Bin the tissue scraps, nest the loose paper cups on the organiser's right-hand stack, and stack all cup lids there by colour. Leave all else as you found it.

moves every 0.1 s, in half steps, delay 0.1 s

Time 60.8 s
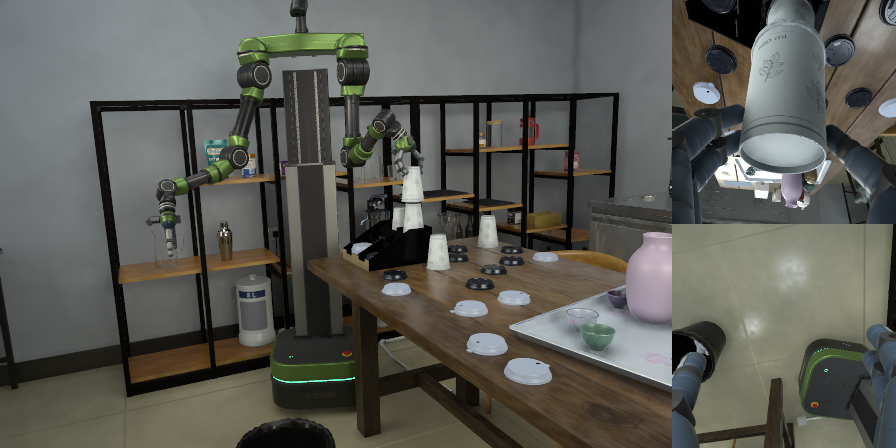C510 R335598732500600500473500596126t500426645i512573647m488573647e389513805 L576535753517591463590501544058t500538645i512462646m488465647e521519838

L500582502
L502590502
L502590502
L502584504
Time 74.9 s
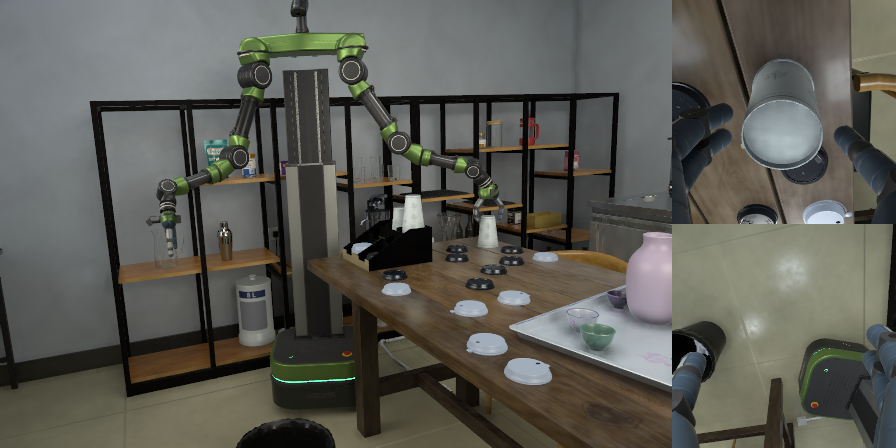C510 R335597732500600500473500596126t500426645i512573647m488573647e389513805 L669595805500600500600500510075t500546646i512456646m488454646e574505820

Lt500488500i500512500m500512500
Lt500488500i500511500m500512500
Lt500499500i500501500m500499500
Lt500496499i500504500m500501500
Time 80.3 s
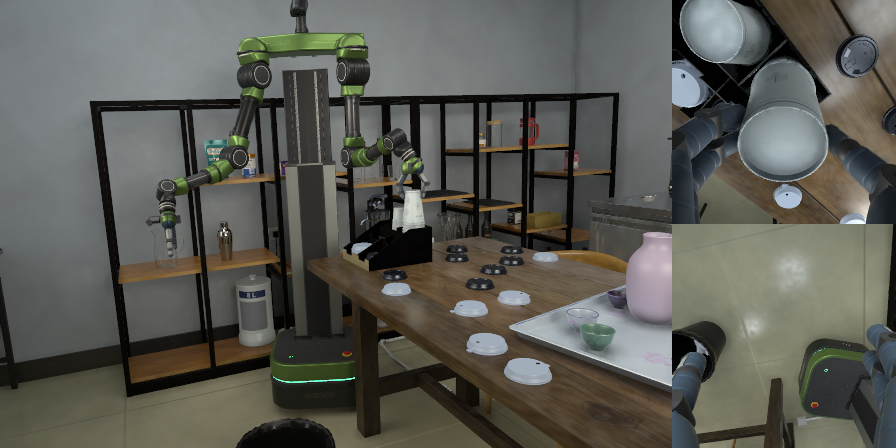C510 R335598732500600500473500596126t500426645i512573647m488573647e389513805 L577557753500600500591500459058t500538645i512462646m488463646e522520836

Lt500497500i500504500m500502500
L502500502500502500500t500499500i500500501m500500501
Lt500501500i500498500m500498500
Lt500503500i500497500m500497500
Lt500504500i500497500m500496500
L502496502t500508500i500493500m500493500
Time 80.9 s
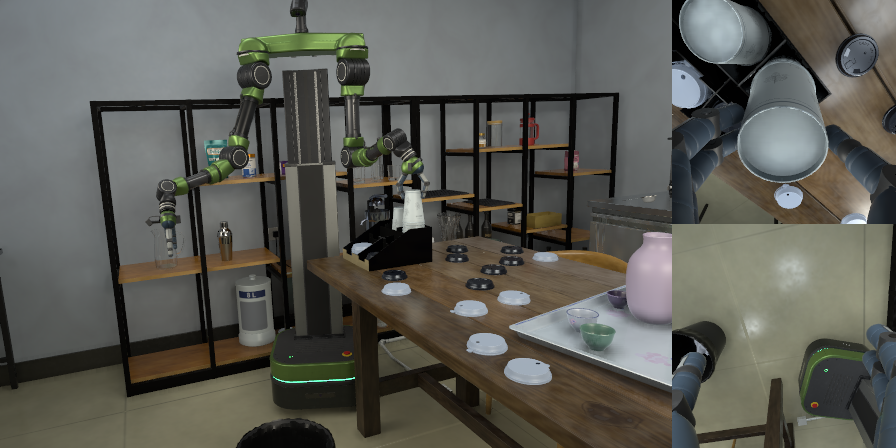C510 R335598732500600500473500596126t500426645i512573647m488573647e389513805 L577558753500600500591500458063t500540645i512460647m488461646e522520836

L500474504500498500500t500515500i500485500m500485500
L497448508500494500500t500521500i500478500m500479500
L494428521500484500500t500525500i500477500m500477500
L494424538500472500500t500520500i500481500m500480500
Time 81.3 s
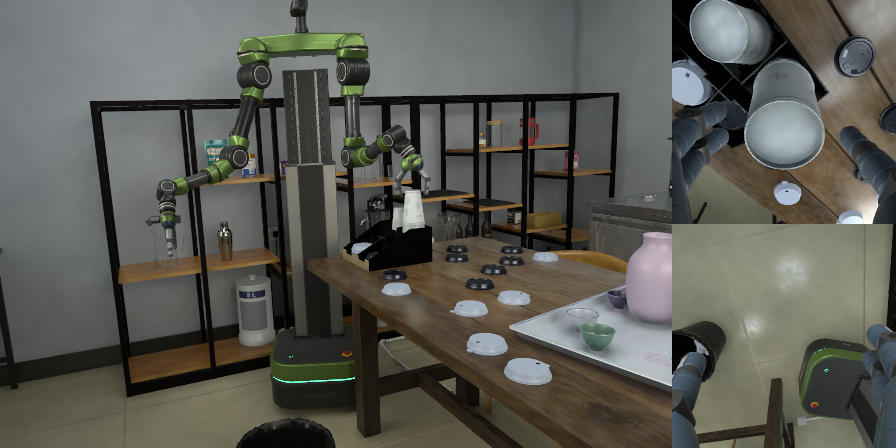C510 R335597732500600500473500596126t500426645i512573647m488573647e389513805 L576552754500600500592500460100t500559646i512442647m488443647e522520835

L492436551500462500500i500489499
L492452559500458500500
L491466561500456500500m500499500
L491472561500456500500
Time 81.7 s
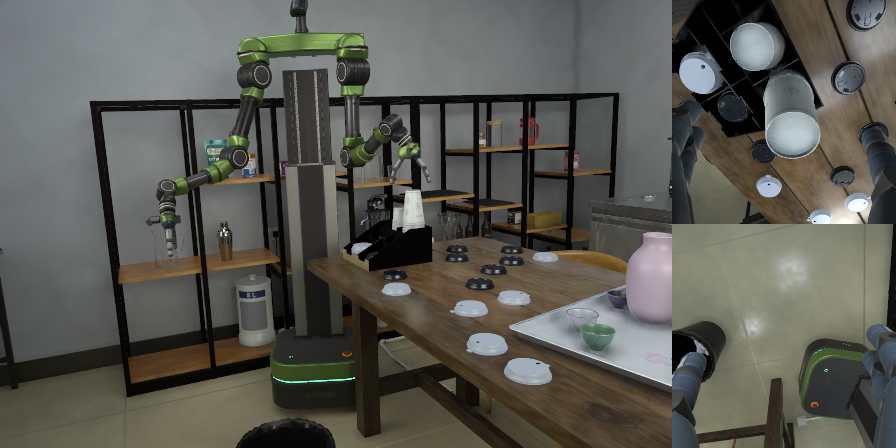C510 R335598732500600500473500596126t500426645i512573647m488573647e389513805 L575542762501600499598499480126t500575646i512427647m488426647e521519836

L491476561502454502500
L492480559502456502500
L494486542502470500500
L497492524502484500500
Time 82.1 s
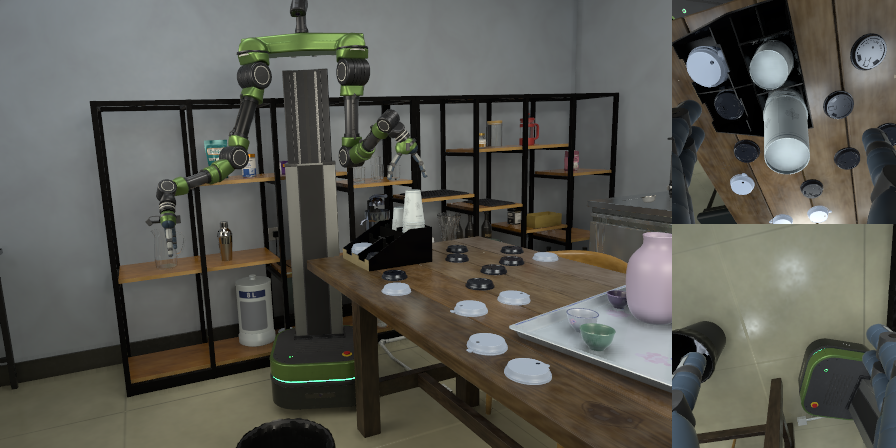C510 R335598732500600500473500596126t500426645i512573647m488573647e389513805 L573538772500600499600500508126t500575646i512427647m488426647e519519840

hold
hold
hold
hold
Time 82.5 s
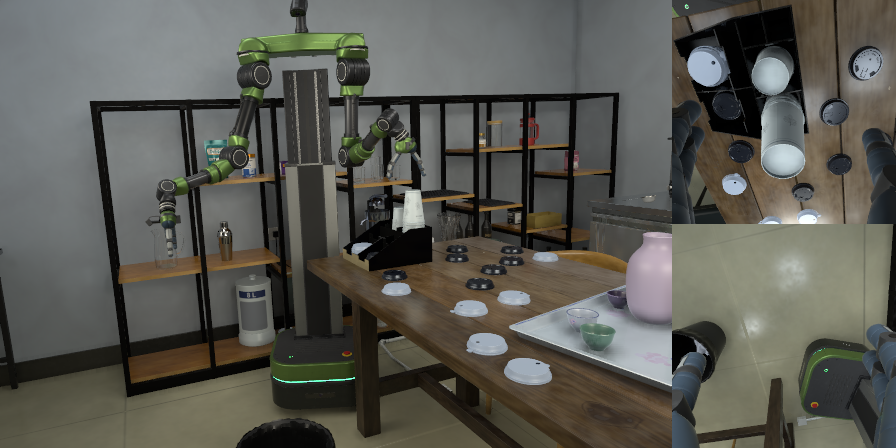C510 R335598732500600500473500596126t500426645i512573647m488573647e389513805 L573537773500600500599500510126t500575646i512427647m488426647e519519840

hold
hold
L504502502
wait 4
B502508505
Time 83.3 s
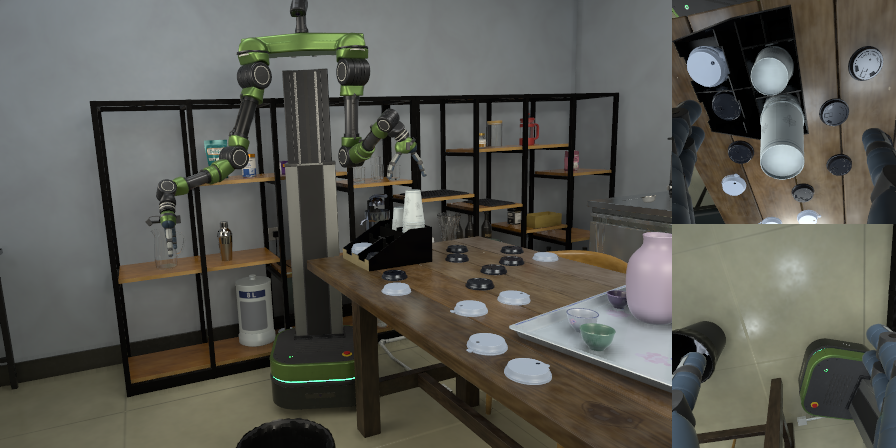C510 R335598732500600500473500596126t500426645i512573647m488573647e389513805 L573538773500600500599500510126t500575646i512427647m488426647e519519840

B506521514
L508502501 B510535524
B513546531
B515553535
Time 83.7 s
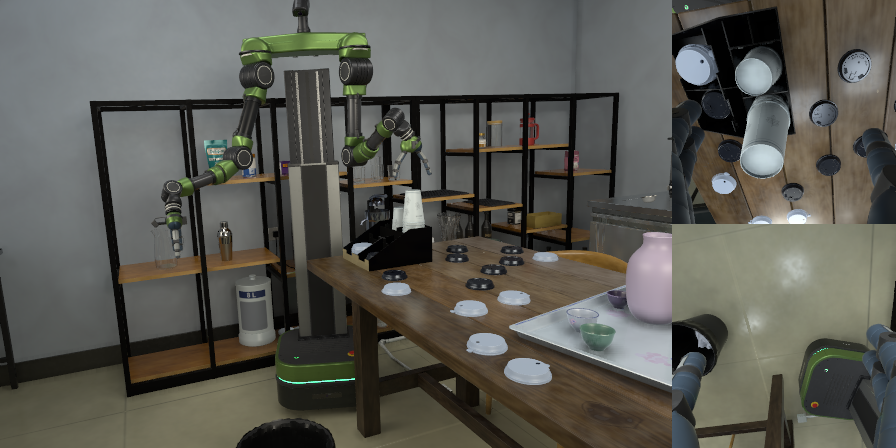C510 R346598725501600500469500595126t500426645i512573647m488573647e399513800 L583537776501600500599499514126t500575646i512427647m488426647e528519840

B515555537
B514551535
B512543530
B508532522
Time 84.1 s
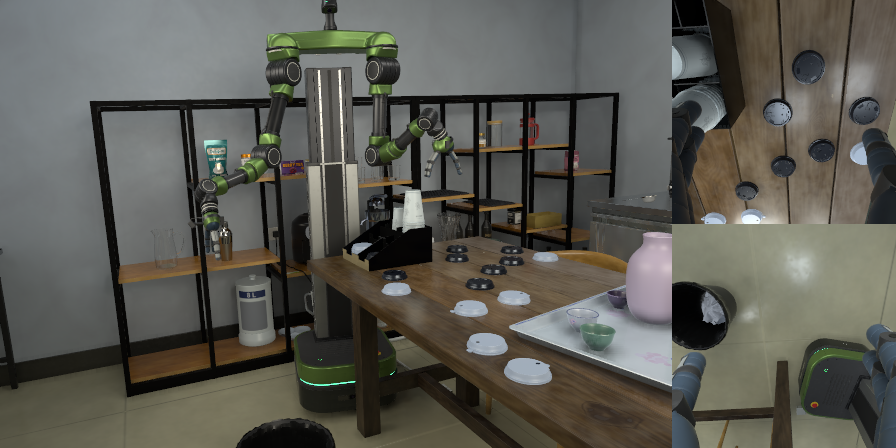C510 R387597706499600500459499591126t500426645i512573647m488573647e429513787 L617538782500600500597500525126t500575646i512427647m488426647e552519841

B504518513
hold
hold
hold
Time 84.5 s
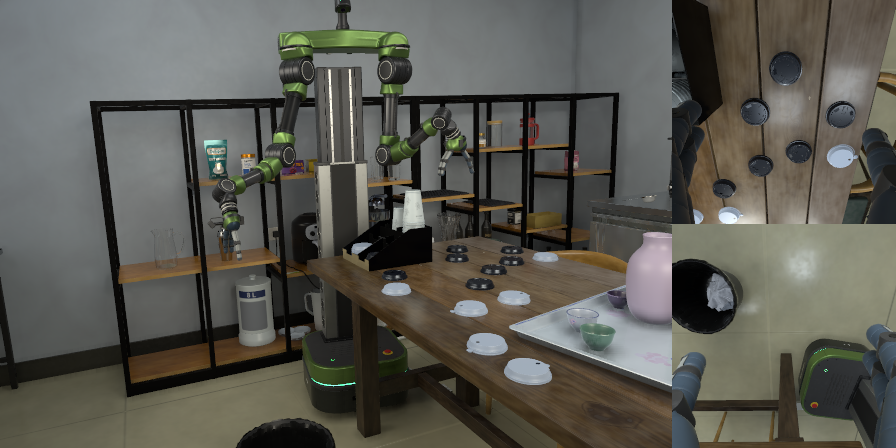C510 R402597701499600500455500589126t500426645i512573647m488573647e440513783 L629538788500600500596500529126t500575646i512427647m488426647e561519843

hold
hold
hold
hold
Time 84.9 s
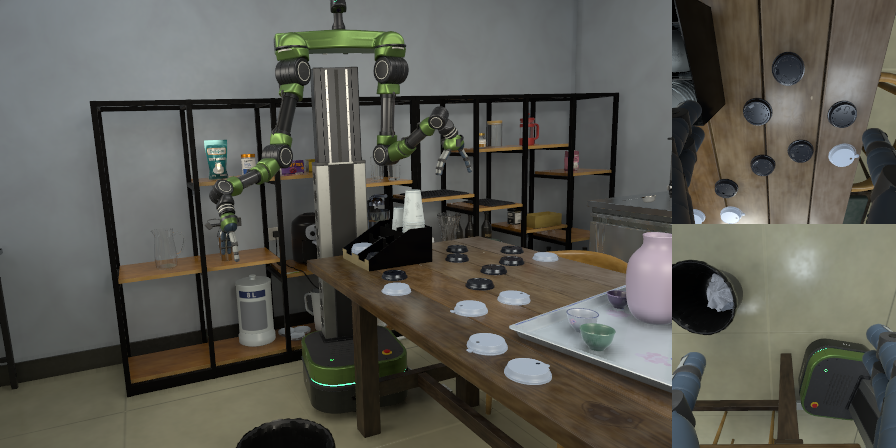C510 R401598700500600500455500589126t500426645i512573647m488573647e440513783 L627537787500600500596499529126t500575646i512427647m488426647e561519842

hold
hold
hold
hold
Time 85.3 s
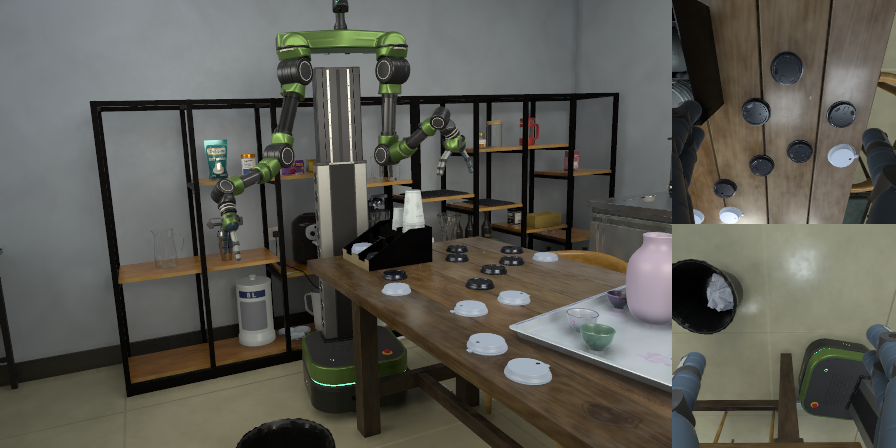C510 R401597700500600500455500589126t500426645i512573647m488573647e440513783 L628538787500600500596500529126t500575646i512427647m488426647e561519842

hold
hold
R502500502 L502502502
R500508502e500510500 L502510504e500510500
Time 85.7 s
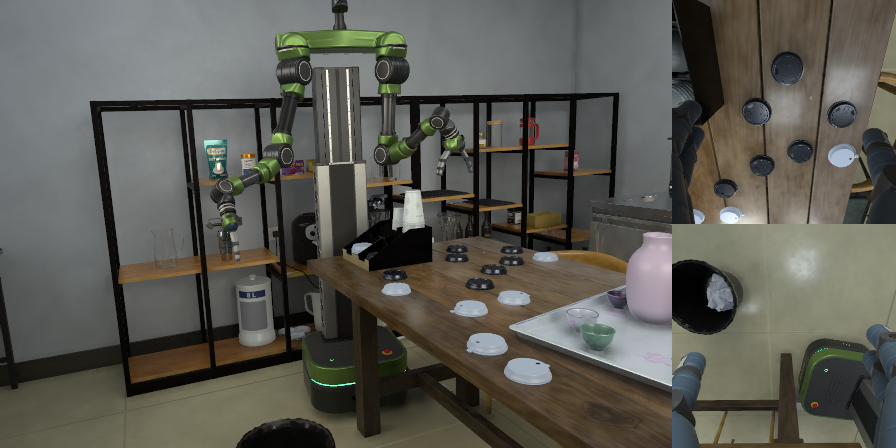C510 R401598700500600500455500589126t500426645i512573647m488573647e440513783 L627538787500600500596500529126t500575646i512427647m488426647e561519842

R500520502e500522500 L500522504e500522500
R500534502e500538500 L500536502e500538498
R502548502e500546498 L500548502e500548500
R502560502e498550496 L502560502e498552502
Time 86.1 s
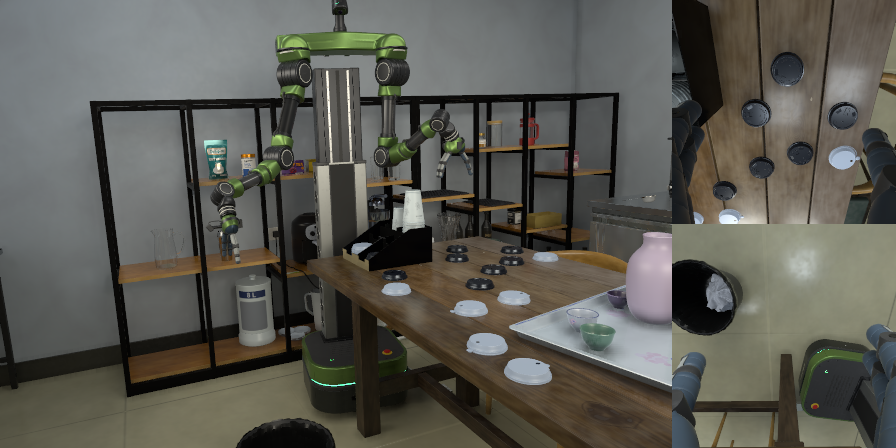C510 R401601700500600500455500589126t500426645i512573647m488573647e440516783 L627541787500600500596500529126t500575646i512427647m488426647e561522843

R502562502e498552496 L502562502e498552504
R500556502e498552498 L502558502e500552502
R500552502e500552500 L502554502e500552500
R500550502e500552500 L500552502e500552500
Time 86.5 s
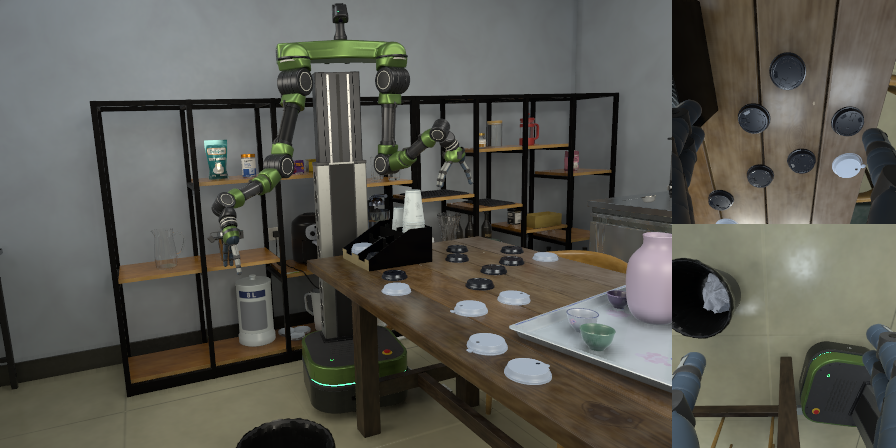C510 R401611700500600500455500589126t500426645i512573647m488573647e440525782 L627551787500600500596500529126t500575646i512427647m488426647e561531843

R500552502e500552498 L500554502e500552500
R500550502e500552500 L500550502e502554498
R500550502e500554500 L502550502e502554498
R502550502e500554500 L502550502e502554498
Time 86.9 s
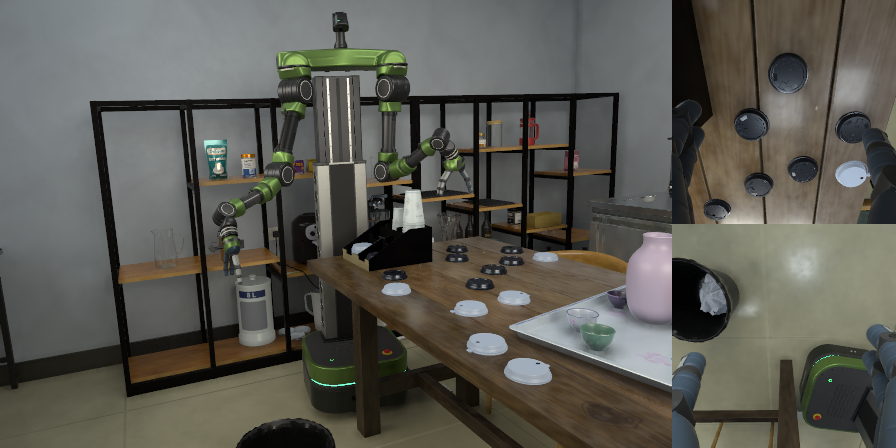C510 R401620700500600500455500589126t500426645i512573647m488573647e440534782 L627560787500600500596500529126t500575646i512427647m488426647e561540843

R502550502e500554500 L502552502e500554498
R502552502e500552500 L502554502e500554500
R500552502e500552498 L500554502e500552500
R500550502e500552498 L500552502e500552500
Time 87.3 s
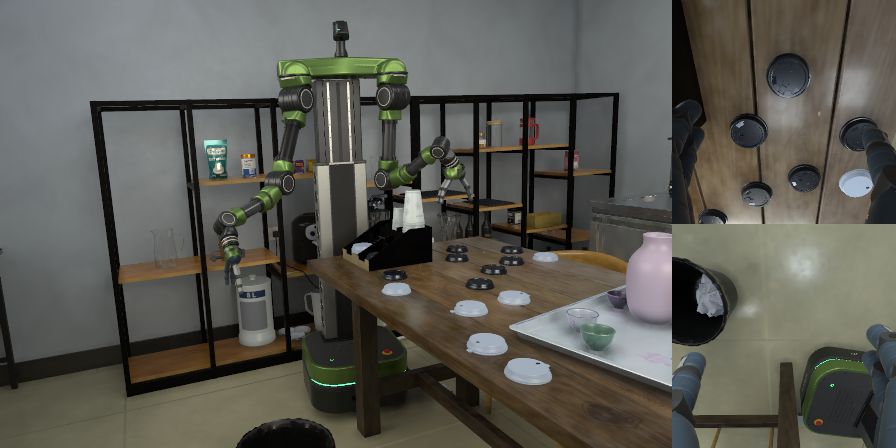C510 R401630700500600500455500589126t500426645i512573647m488573647e440545782 L627570787500600500596500529126t500575646i512427647m488426647e561551843

R500548500e500552500 L500550502e500552500
R500548500e500552500 L502550502e502552498
R502544502e502554502 L502544502e502554496
R502532502e504550504 L502534502e505548494
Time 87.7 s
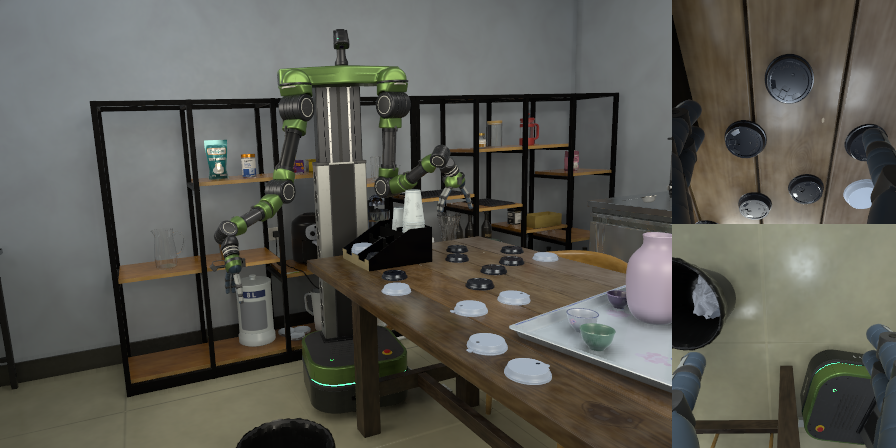C510 R401638700500600500455500589126t500426645i512573647m488573647e440552782 L627578787500600500596500529126t500575646i512427647m488426647e561558843

R502518502e504534504 L502520502e504532496
hold
hold
hold
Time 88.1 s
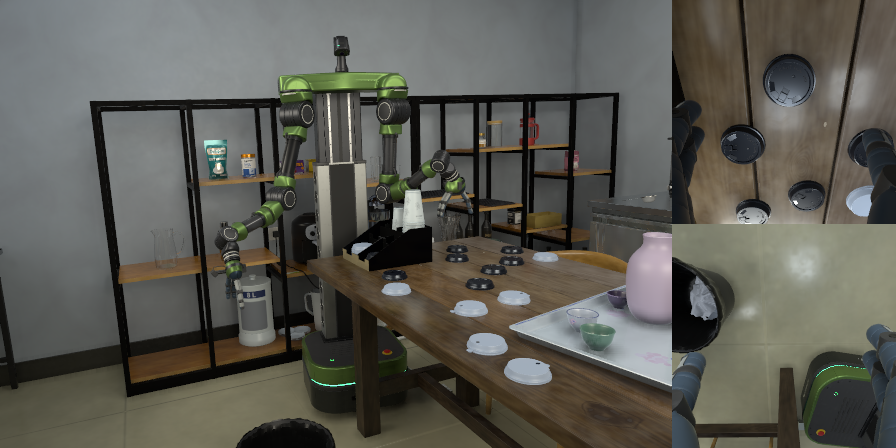C510 R401642700500600500455500589126t500426645i512573647m488573647e440558783 L628582787500600500596500529126t500575646i512427647m488426647e562564842

L487482491500506500500
L473460475500514500500
L458434457500522500500
L451418447498530498500
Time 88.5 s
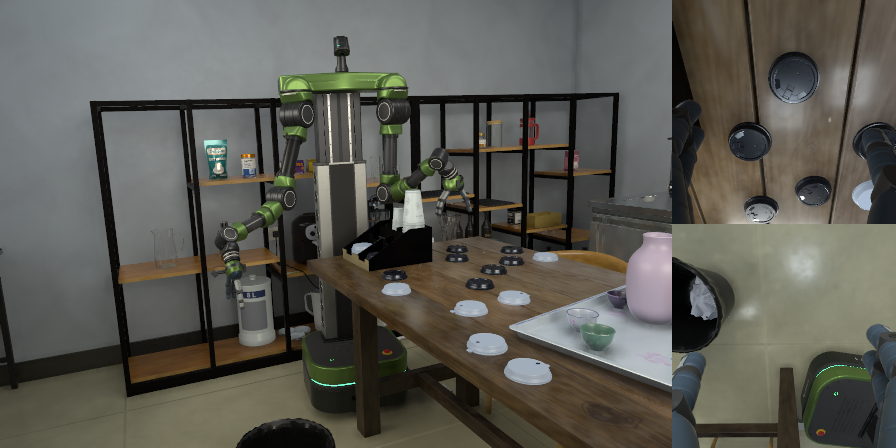C510 R401642700500600500455500589126t500426645i512573647m488573647e440558783 L625578785501600500597499525126t500575646i512427647m488426647e562564842

R500500502 L457408435497534494500
L467404428493538487500
L478400423490538481500
L480398421488538479500
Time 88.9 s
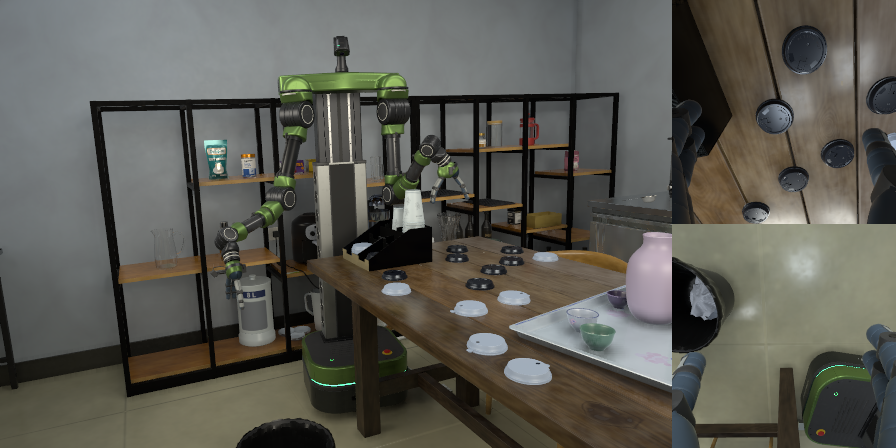C510 R401642700500600500455500589126t500426645i512573647m488573647e440558783 L618561771507600497600493502126t500575646i512427647m488426647e570565831

L474398423488538479500
L464402422490540479500
L444416424492542483500
L423438425493544487500
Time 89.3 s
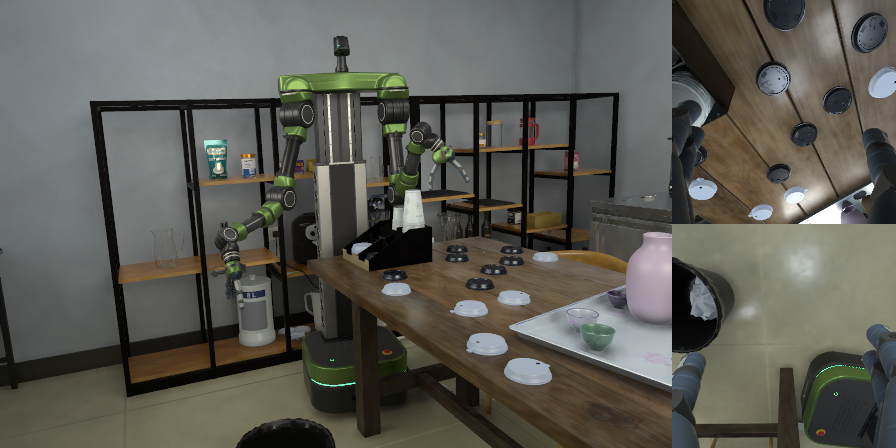C510 R401642700500600500455500589126t500426645i512573647m488573647e440558783 L613546759517598489597481483126t500575646i512427647m488426647e573564820

L403462433497546494500
L388482442498546498500
L378496453500546502500
L374504460502546504500
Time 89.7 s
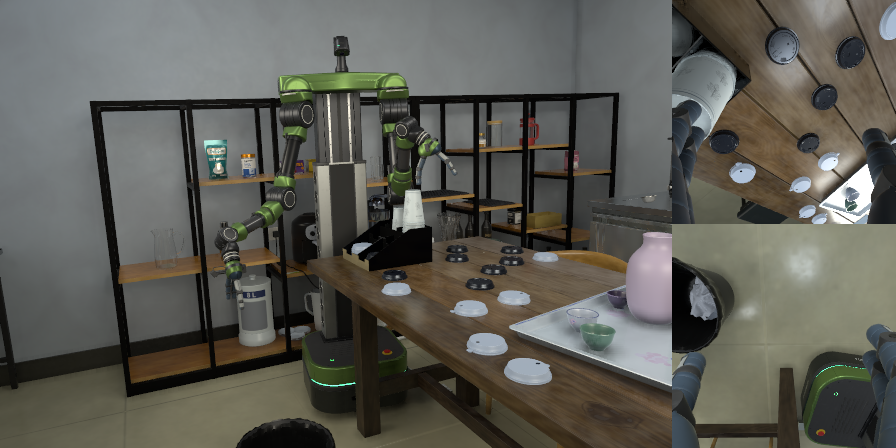C510 R401643700500600500455500589126t500426645i512573647m488573647e440558783 L597539747518597483588476458126t500575646i512427647m488426647e570562811

L370506470502546504500
L369510480504546504500
L370522494505542507500
L377538507509538509500
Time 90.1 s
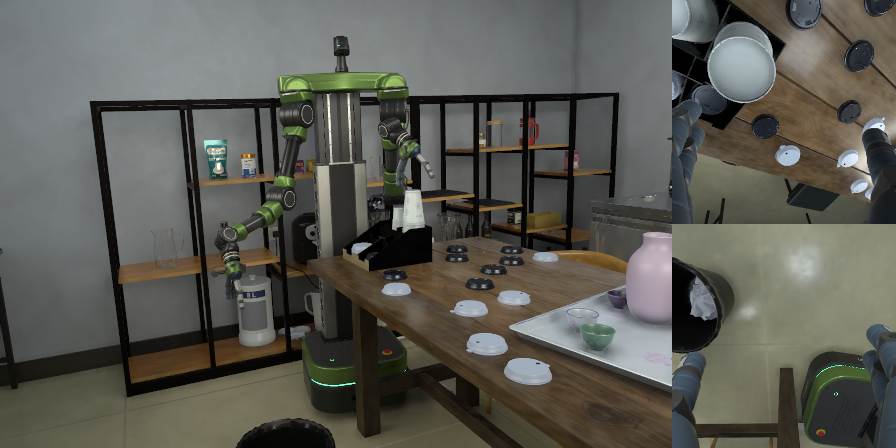C510 R401643700500600500455500589126t500426645i512573647m488573647e440558783 L574541742512597481574478436126t500575646i512427647m488426647e565562811

L389560524513532511500
L405580538519526512500
L420596550523518511500
L434604555525514509500
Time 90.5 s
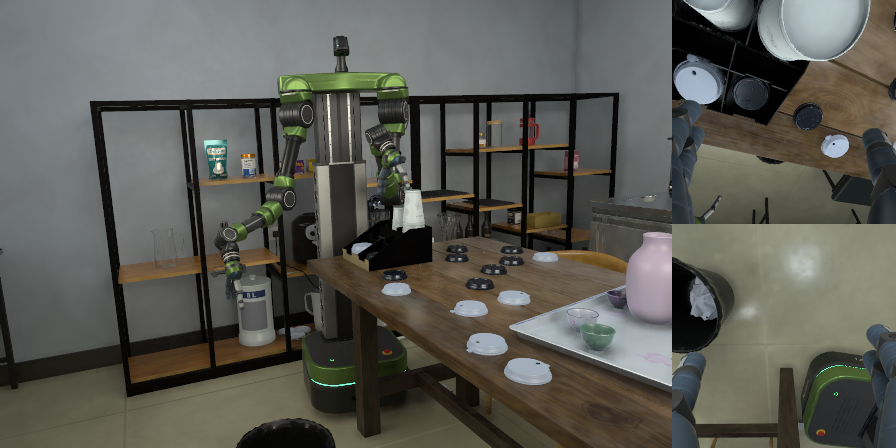C510 R401643700500600500455500589126t500426645i512573647m488573647e440558783 L555551746504599487562487422126t500575646i512427647m488426647e562563817

L438608550521514506500
L439610540516516504500
L439608528510518503500
L442602518506520503500
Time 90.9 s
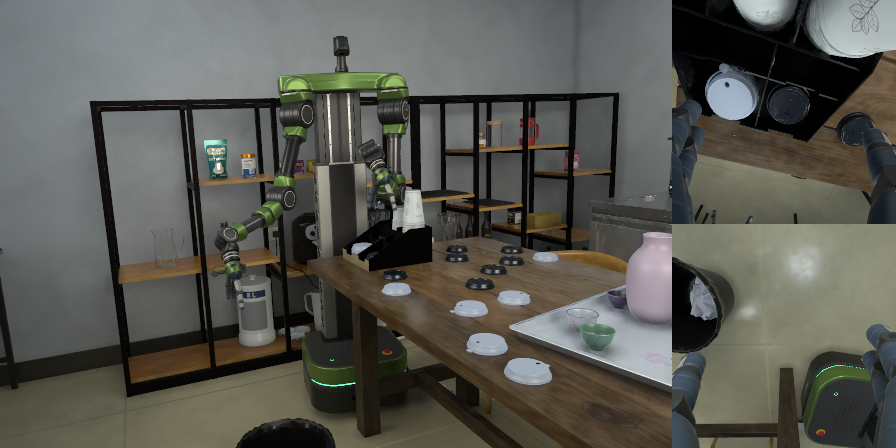C510 R401643700500600500455500589126t500426645i512573647m488573647e440558783 L544569753501600499555498416126t500575646i512427647m488426647e566565829

L450588513502520502500
L461570510500516502500
L475542505
hold
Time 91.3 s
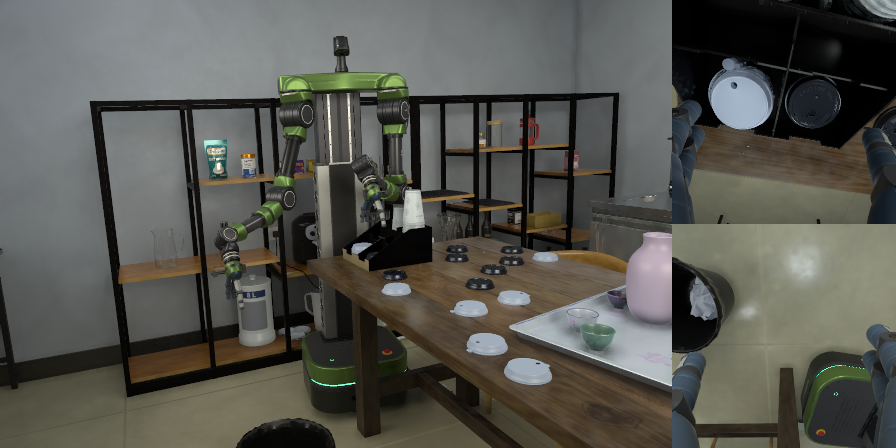C510 R401643700500600500455500589126t500426645i512573647m488573647e440558783 L536584755501600500546500411126t500575646i512427647m488426647e570565836

L498506502500502502500
hold
hold
hold
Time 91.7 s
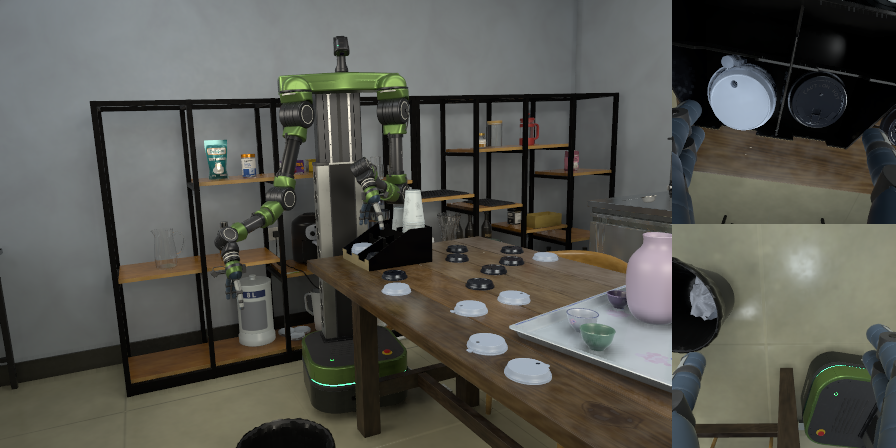C510 R401643700500600500455500589126t500426645i512573647m488573647e440558783 L535585755500600500544500410126t500575646i512427647m488426647e570565837

hold
hold
L502498502
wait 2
L517476492500494500500
L536454482500486500500
L556428470500478500500
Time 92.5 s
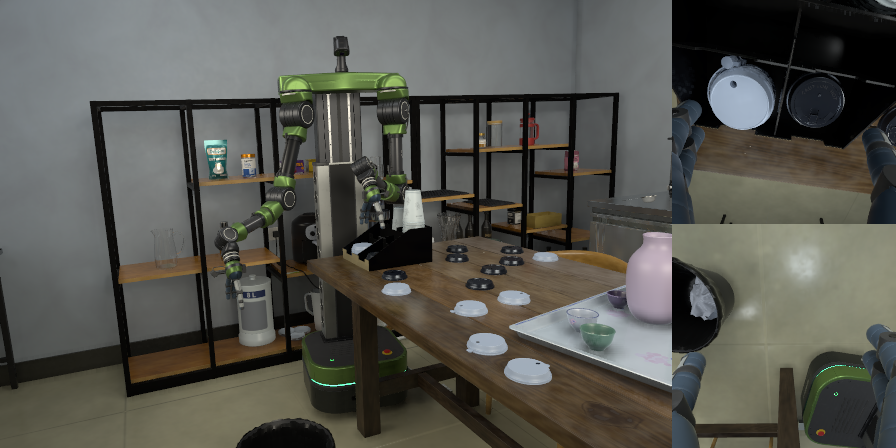C510 R401643700500600500455500589126t500426645i512573647m488573647e440558783 L536583754500600500546500411126t500575646i512427647m488426647e570565836

L570414465500474500500
L577402458498472500500
L581398454496474500500
L578398446490478497500
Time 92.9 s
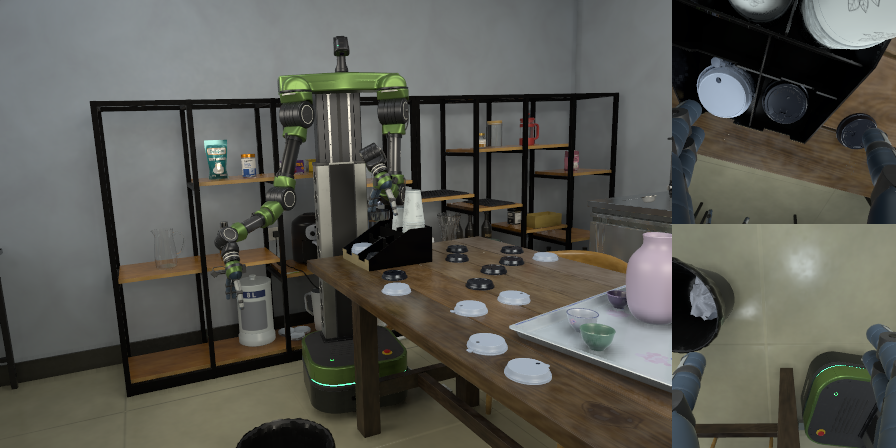C510 R401643700500600500455500589126t500426645i512573647m488573647e440558783 L549567747499600500560500420126t500575646i512427647m488426647e564564824

L577402438487482495500
L575404434483484492500
L577404434481486492500
L579402438481486490500
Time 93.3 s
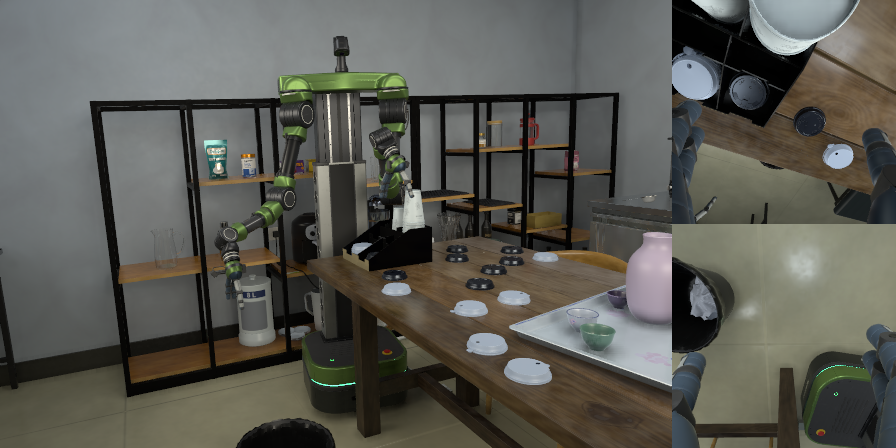C510 R401643700500600500455500589126t500426645i512573647m488573647e440558783 L560552737502600492567493426126t500575646i512427647m488426647e562562812

L583402442483486490500
L590406447485482488500
L598416452487480491500
L611444460493474493500
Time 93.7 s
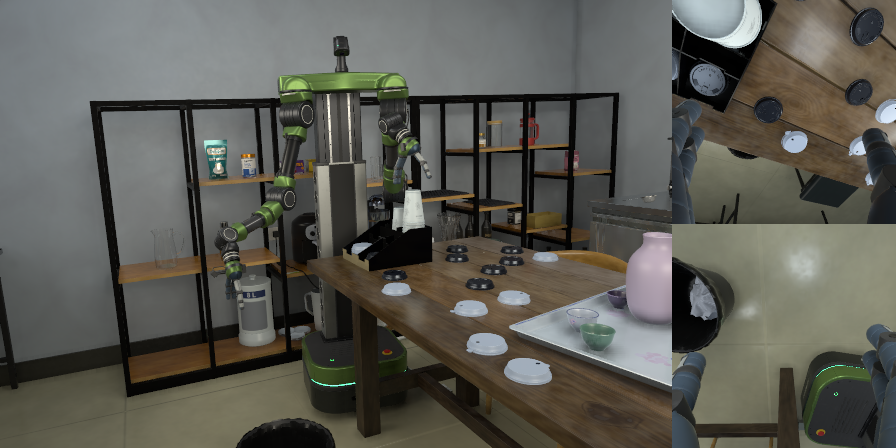C510 R401643700500600500455500589126t500426645i512573647m488573647e440558783 L577534725509598483574482435126t500575646i512427647m488426647e564555793

L622478469500468500500
L624520483507464507500
L619556497513462513500
L603586513516464516500
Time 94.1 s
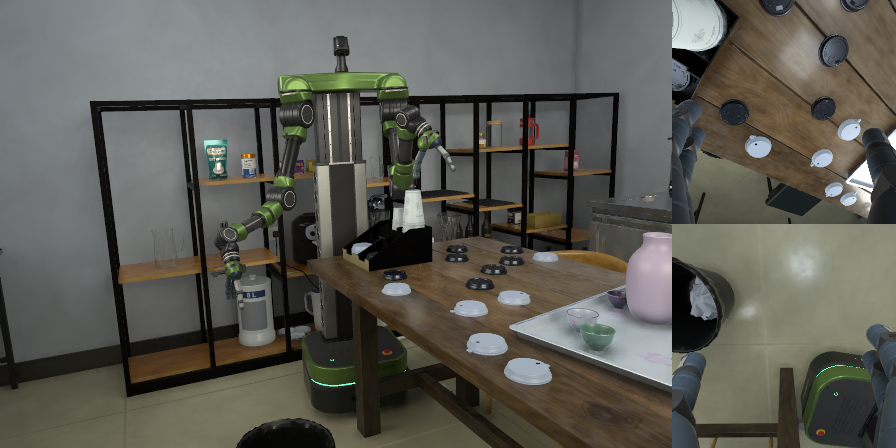C510 R401643700500600500455500589126t500426645i512573647m488573647e440558783 L594533721510598486584484448126t500575646i512427647m488426647e570552787

L588604525518466518500
L579612531516468516500
L577612532513470511500
L579612529507472507500
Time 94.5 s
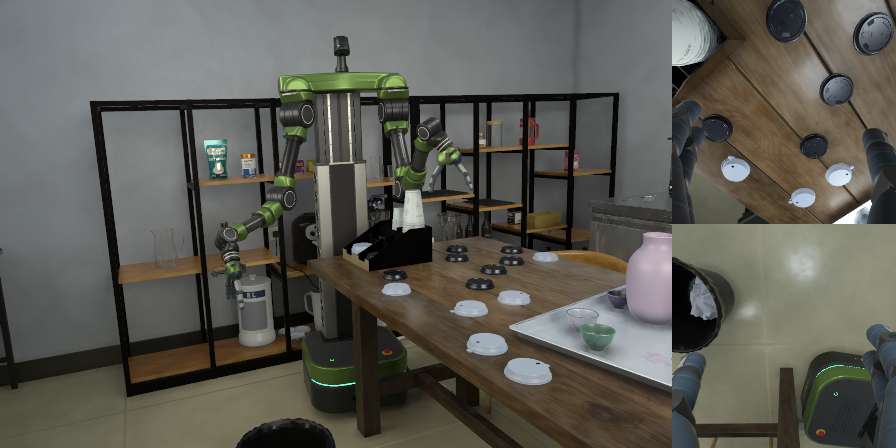C510 R401643700500600500455500589126t500426645i512573647m488573647e440558783 L609551724502600498594498465126t500575646i512427647m488426647e577554792

L584610527504476502500
L581608535500478500500
L575604552498478500500
L558596575498478500500
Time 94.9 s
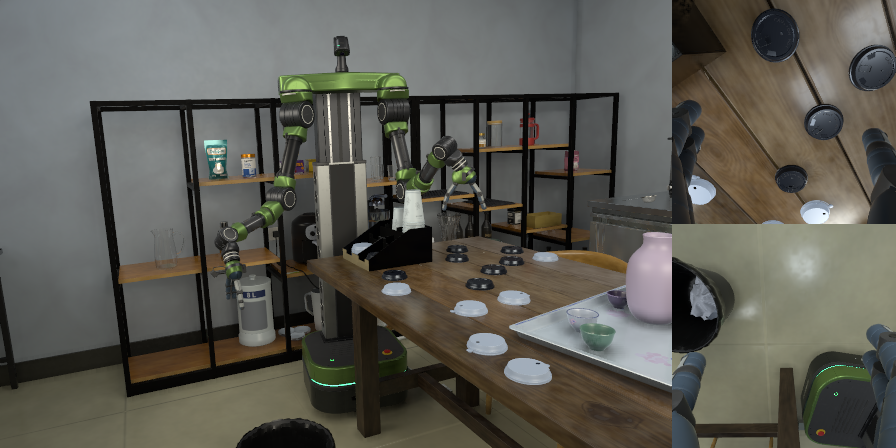C510 R401643700500600500455500589126t500426645i512573647m488573647e440558783 L623570729500600501598501479126t500575646i512427646m488426647e580558800

L544586597498478500500
L528576614500478498500
L517566623500478498500
L508560628500476498500
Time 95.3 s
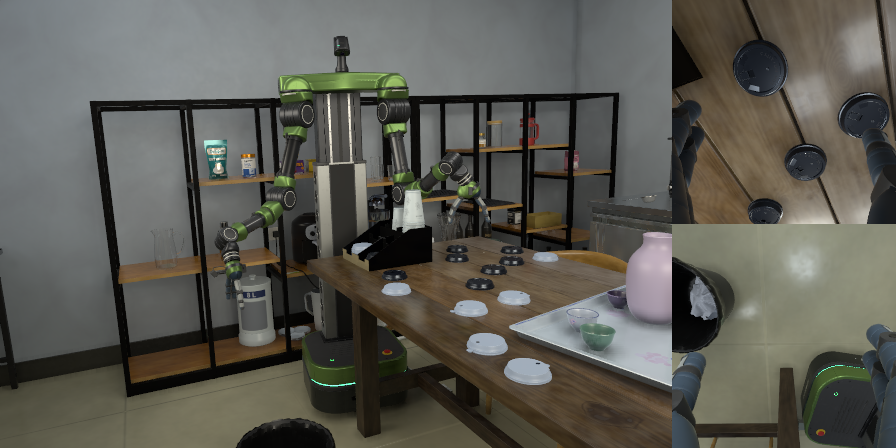C510 R401642700500600500455500589126t500426645i512573647m488573647e440558783 L630585745499600500600501492126t500575646i512427647m488426647e578562815

L502554631500474500500
L498552635500474500500
L496548634500472500500
L494550628502472500500
